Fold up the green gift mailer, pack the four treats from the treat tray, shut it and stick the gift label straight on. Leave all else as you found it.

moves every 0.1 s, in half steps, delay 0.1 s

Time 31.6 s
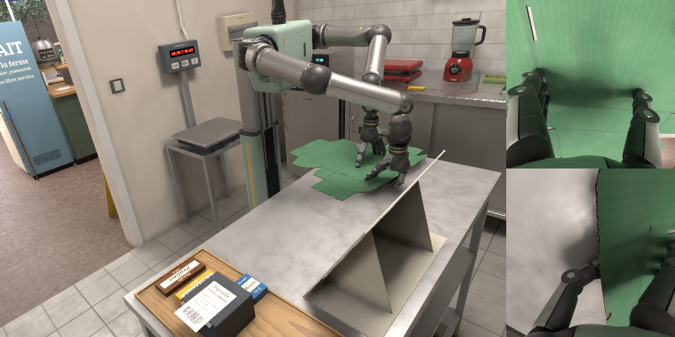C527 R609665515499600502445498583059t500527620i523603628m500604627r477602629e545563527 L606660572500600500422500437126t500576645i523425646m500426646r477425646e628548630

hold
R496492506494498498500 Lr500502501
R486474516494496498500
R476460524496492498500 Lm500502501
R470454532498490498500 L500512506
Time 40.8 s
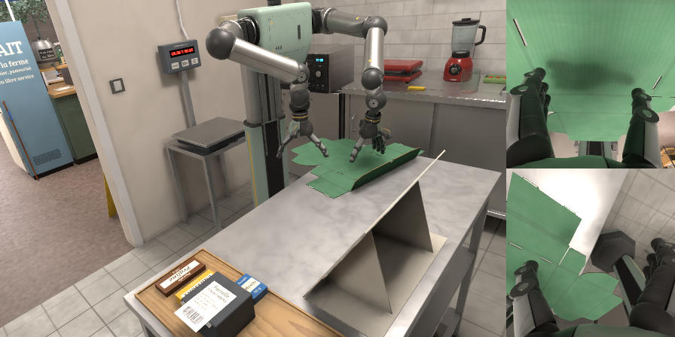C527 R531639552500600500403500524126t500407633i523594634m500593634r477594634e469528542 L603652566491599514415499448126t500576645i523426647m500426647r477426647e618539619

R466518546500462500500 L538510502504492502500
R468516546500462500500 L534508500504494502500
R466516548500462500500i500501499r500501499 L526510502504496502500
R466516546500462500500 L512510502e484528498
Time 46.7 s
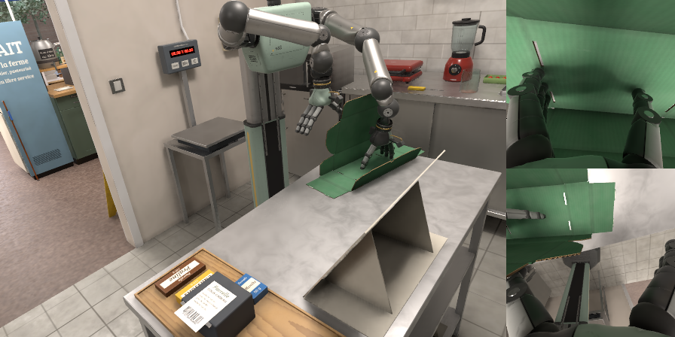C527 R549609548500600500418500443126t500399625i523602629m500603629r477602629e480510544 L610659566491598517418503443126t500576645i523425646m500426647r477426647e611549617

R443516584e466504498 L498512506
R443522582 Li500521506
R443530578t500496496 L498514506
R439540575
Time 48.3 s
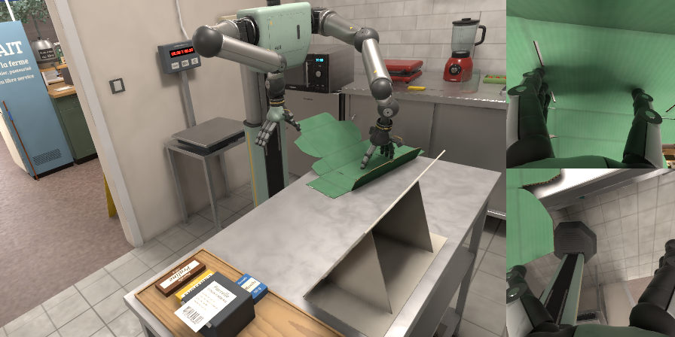C527 R514633575500600500418500443126t500399625i523602629m500603629r477602629e457527544 L611659566491598517418503443126t500575644i523426646m500426647r477426647e611549617

R501544400
R501544402
R503544404 Li500523506
R505550418
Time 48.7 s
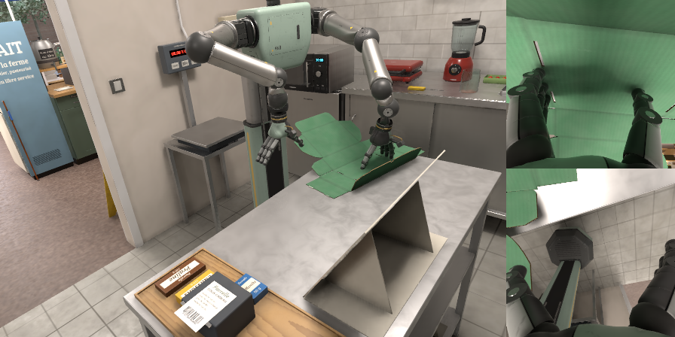C527 R514642556500600501418500443126t500399625i523602629m500603629r477602629e453530545 L611659566491598517418503443126t500575645i523426646m500426647r477426647e611549617

R507562434e518544498 Lt500496503
R512574466
R520576496
R532552518498500500500
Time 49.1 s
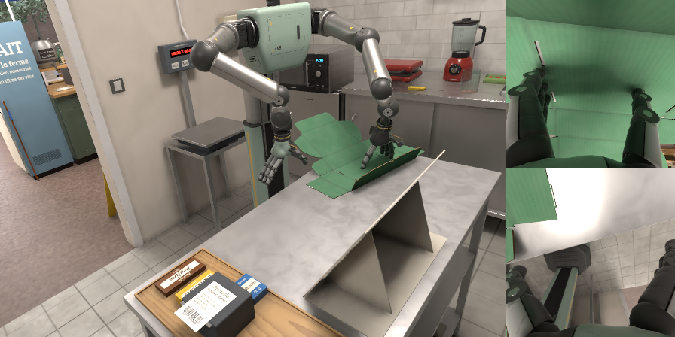C527 R515655542500600501418501443126t500399625i523602629m500603629r477602629e457538545 L611659566491598518418503443126t500576645i523427647m500426647r477426647e612549617

R540520526 L496516506
R544494518 Lt500496501i500522506
R546478508t500498499 L496514506
R550464490 Li500521506
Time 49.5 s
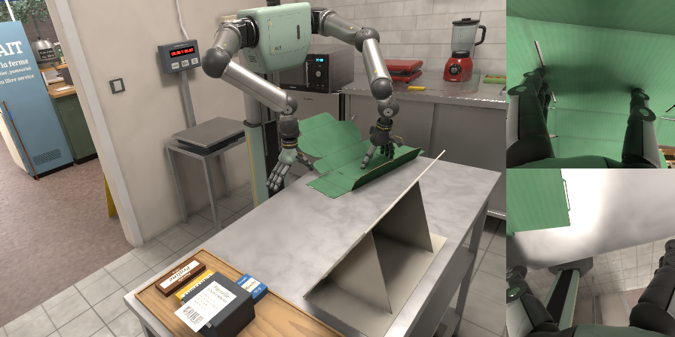C527 R522662545500600500418500443126t500399626i523602629m500603629r477602629e465543544 L611659566491598517418503443126t500575646i523426647m500426647r477426647e612549617

R548456480t500498499 Lt500496501
R556460488 Lt500496501
R562474503
R564488521
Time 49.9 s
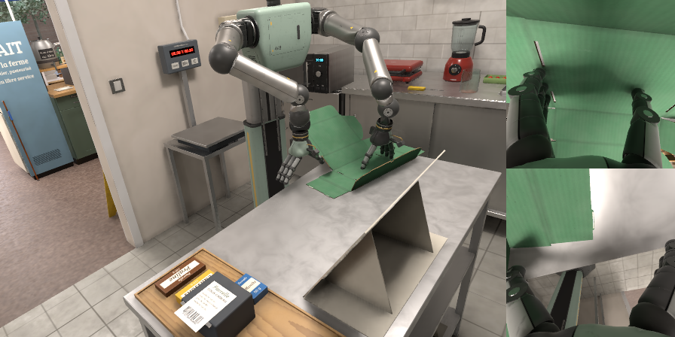C527 R535653542500600500418500443126t500397625i523602629m500603629r477602629e476539543 L611659566491598517418503443126t500575645i523426647m500426647r477426647e612548617

R562500533
R552518542 Lt500497501
R544532546
R528536542
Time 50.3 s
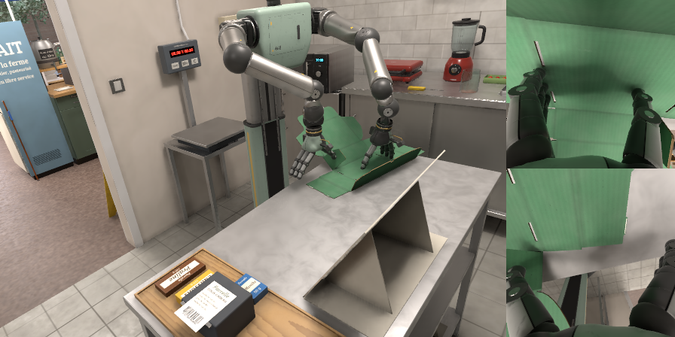C527 R547655549500600500418500443126t500397625i523602629m500603629r477602629e487543544 L611659566491598518418503443126t500575645i523426647m500426647r477426647e612548617

R514534534t500500499
R504528524
R502516514
R498492494e502490498 Lt500496502
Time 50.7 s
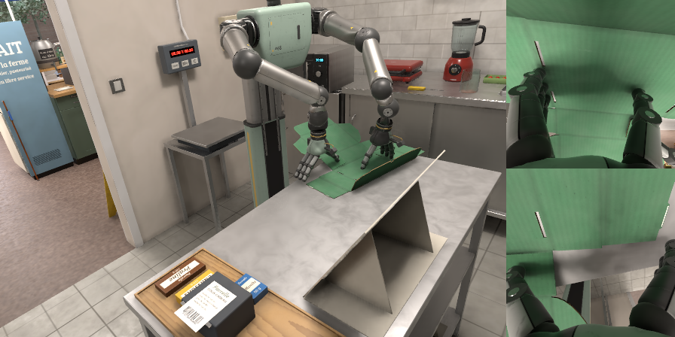C527 R550662555500600500418500443126t500398625i523602629m500603629r477602629e490548545 L611659566491598518418503443126t500576645i523426647m500426647r477426647e612548617

R494468474e494474494
R478456458e472466490
R460456448t500498498
R448462442t500499499
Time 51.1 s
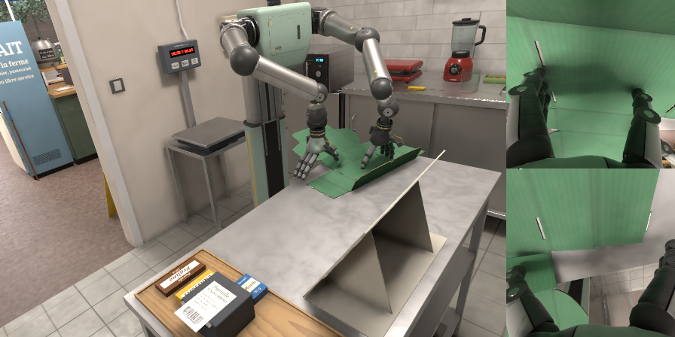C527 R546655549500600500418500443126t500398625i523602629m500603629r477602629e484541543 L611659566491598518418503443126t500576645i523427647m500426647r477426647e611548617

R446470444 Li500520505
R464484466t500499499
R490494490
hold
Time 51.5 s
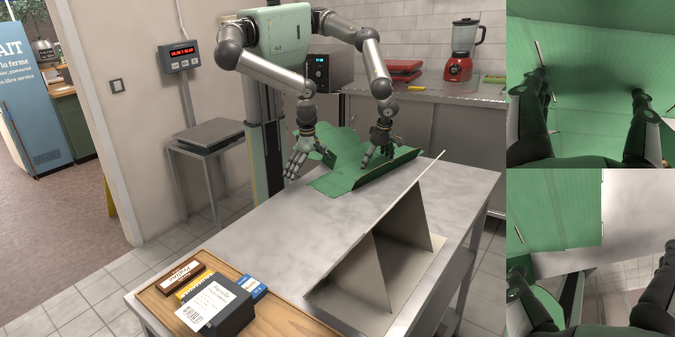C527 R537650540501600500418501443126t500398625i523602629m500603629r477602629e476537542 L611659566491598517418503443126t500575645i523426647m500426647r477426647e612548617

hold
hold
R504498462494500496500 Li500519506
R507498422488500492500
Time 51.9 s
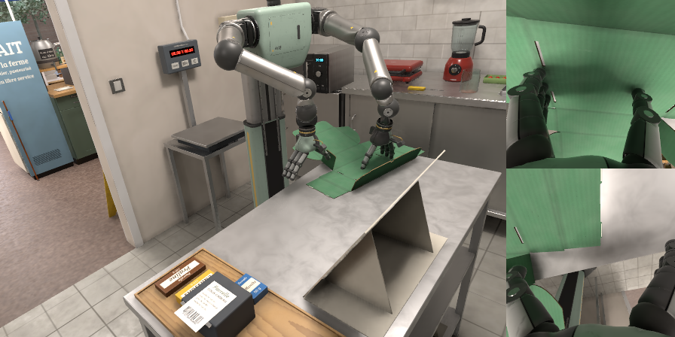C527 R537650539501600500418500443126t500398625i523602629m500603629r477602629e475537542 L611659566491598518418503443126t500576645i523427647m500426647r477426647e612548617

R513498402486500490500
R519502400484500490500
R525504398482500490500 Li500519505
R527508402484500490500 Lt500497501
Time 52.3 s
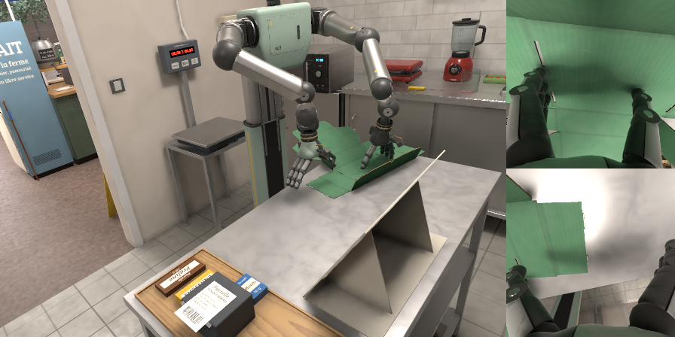C527 R540650520507599491418500443126t500398625i523602629m500603629r477602629e475537542 L611659566491598517418503443126t500575645i523426647m500426647r477426647e612548617

R529516402
R529526406496500498500
R539530428
R548526456
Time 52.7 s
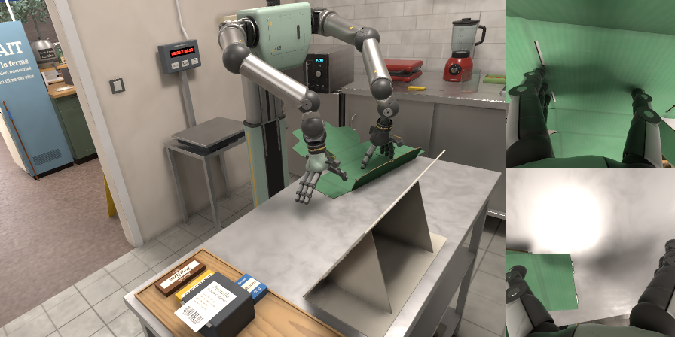C527 R546654498511598484418500443126t500398625i523602629m500603629r477602629e485542543 L611659566491598517418503443126t500575645i523426647m500426647r477426647e612548617

R554514494
R550504526 Lt500498501
R526492546
R502484554 L496516506
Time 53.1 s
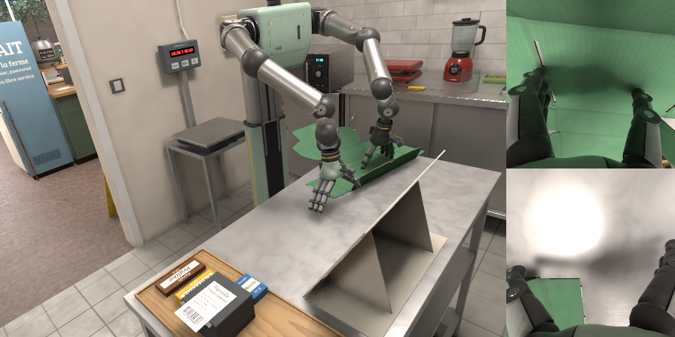C527 R557658496511598484418500443126t500398625i523602629m500603629r477602629e497546546 L611659566491598518418503443126t500576645i523426647m500426647r477426647e612548617

R491480562 L496514506
R491484568 Lt500497502i500518505
R509490566500500500500t500499499
R531496562t500498499
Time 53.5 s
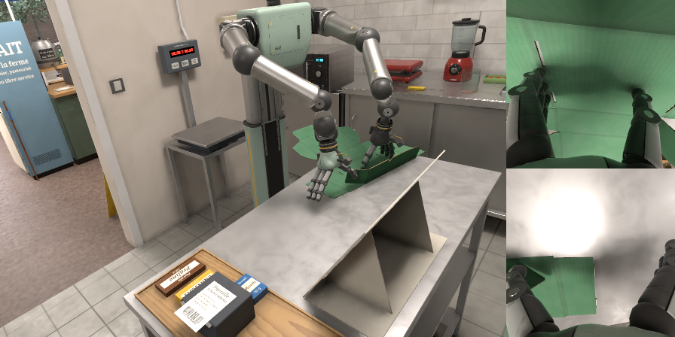C527 R555654509511598483417500443126t500398625i523602629m500603629r477602629e489543544 L611659566491598518418503443126t500576645i523427647m500426647r477426647e612548617

R548502552
R560510539
R566518521
R566522507 Lt500498500
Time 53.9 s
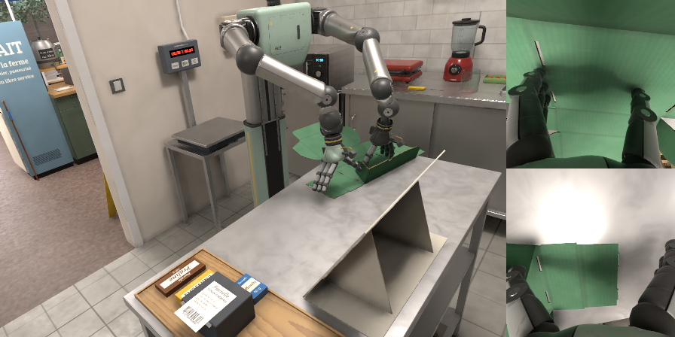C527 R564655518511598483418500443126t500397625i523602629m500603629r477602629e495544545 L611659566491598517418503443126t500575646i523427647m500426647r477426647e612548617

R552522496 Li500517505
R538518490
R522512488
hold
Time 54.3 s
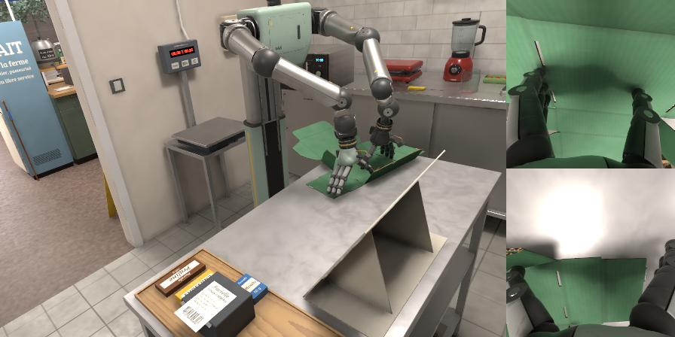C527 R576660517511598484418500443126t500397624i523602629m500603629r477602629e509549551 L611659566491598518418503443126t500576645i523427647m500426647r477426647e612548617

R480490506
R452474516t500501500
R430470507
R420474493
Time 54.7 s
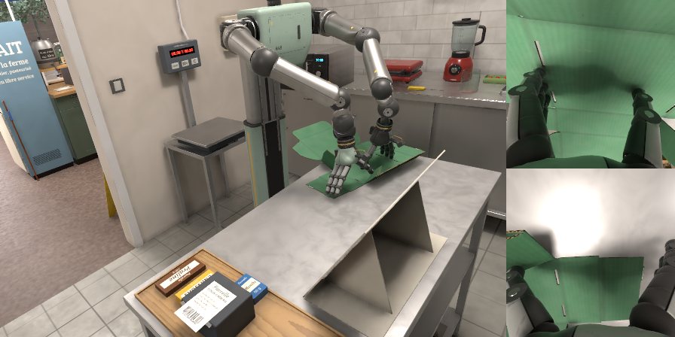C527 R570657519511598483418500443126t500397625i523602629m500603629r477602629e498545546 L611659566491598518418503443126t500576645i523427647m500426647r477426647e612548617

R418480481e428472481
R422484479t500499500 Li500516505
R452490488
R484496498500500500500
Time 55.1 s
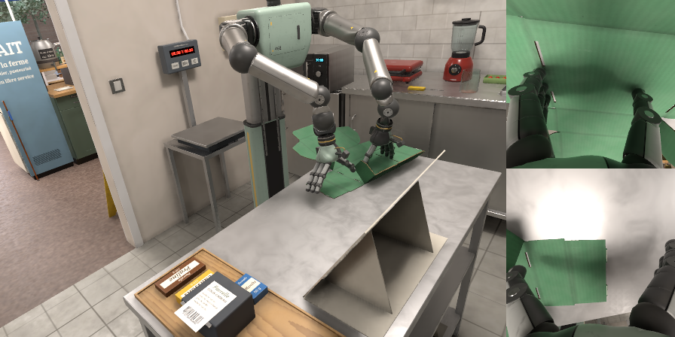C527 R553653515512598483417500443126t500397625i523602629m500603629r477602629e484540543 L611659566491598518418503443126t500576645i523426647m500426647r477426647e612548617

hold
L498516506
hold
hold
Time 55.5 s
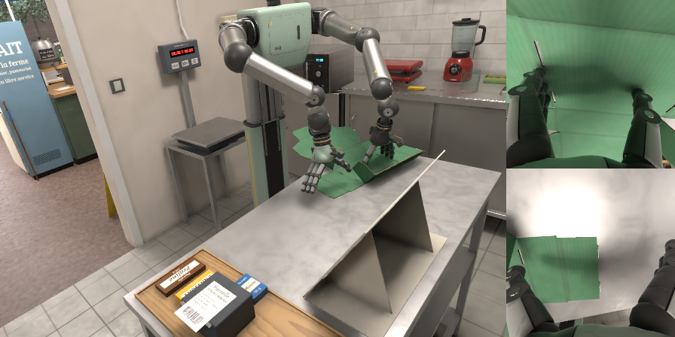C527 R552652515512598483418500443126t500397625i523602629m500603629r477602629e484540543 L611659566491598517418503443126t500575645i523426647m500426647r477426647e612549617

R504456512510500506500t500503502i500498501m500498501r500498501 L504490512494502504500
R508414524518500512500t500506506i500494504m500494504r500494504 L512462516488502500500
R514392530520500516500t500510508i500490505m500490505r500490505 L520444522486502496500t500499501
R514398538520500516500t500512510i500489507m500489507r500489507 L522442530486502496500t500501500i500492497
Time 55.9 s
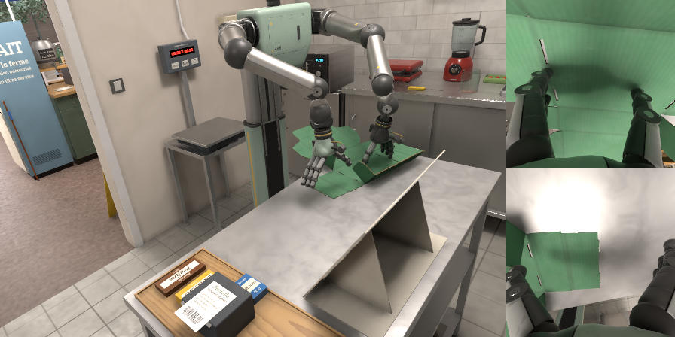C527 R553641517507599491417500444126t500400628i523599631m500599631r477599631e486532543 L612654567493599512417501444126t500574645i523440651m500426647r477426647e624541623

R534426548514502510500t500513510i500489508m500488508r500489508 L522452540488500496500i500486496
R558462557508502506500t500512509i500489508m500489508r500489508 L526462548492500496500i500486496
R577482563t500512508i500488508m500489507r500489507 L530468552494500496500i500492497
R585490567t500512508i500488508m500489507r500488507 L534470552492500496500
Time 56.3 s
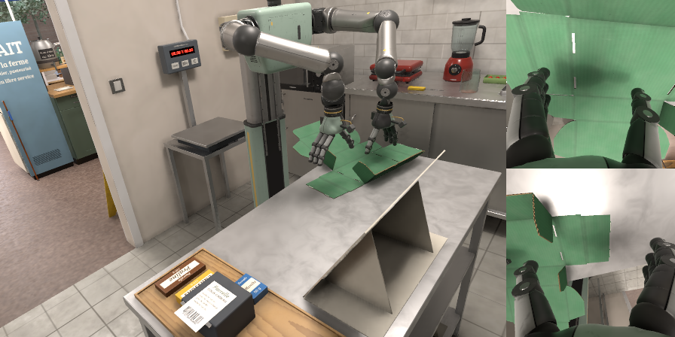C527 R560629526500600500417500444126t500412637i523587639m500587639r477587639e494528544 L617645574496600505417500444126t500575645i523429648m500426647r477426647e636534631

R585492567t500506504i500494504m500494504r500493504 L532476552494500496500
R583492569t500505503i500494503m500495503r500495503 L532480554496500496500
R577504569t500504501i500495502m500497501r500498501 L534490556498500498500
R575520569500500498500t500512504i500491503m500493502r500494502 L536500554
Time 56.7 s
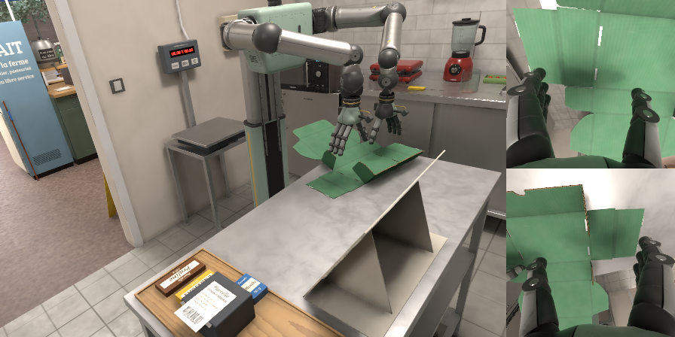C527 R580627542499600500417499444126t500421644i523576646m500577645r477577645e514529551 L626640586500600500417500444126t500575645i523426647m500426647r477426647e648528647

R575532569t500502501i500499501m500498501r500498501 L538506556
R569538561t500504501i500497501m500497501r500496501 L536506554
R548562546t500497499i500503499m500501500r500501500 L538504556
R524584524 L536504554
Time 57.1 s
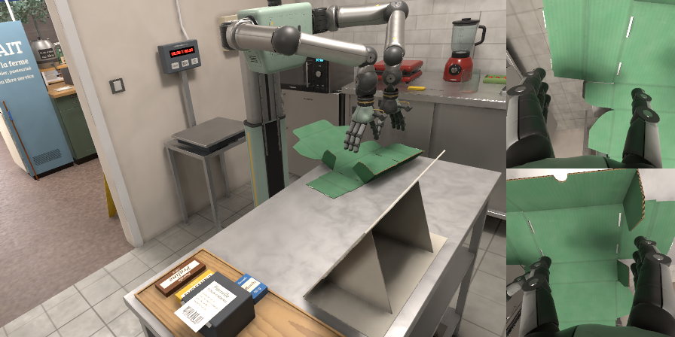C527 R596635556500600500417500444126t500427646i523572648m500573647r477573647e529537560 L634641598500600500417500444126t500575645i523426646m500426647r477426647e654528658

R508600510 L534504554e522508552
R504596506 L534504552e520514554
R500570504 L536504554
R498542502 L536504554
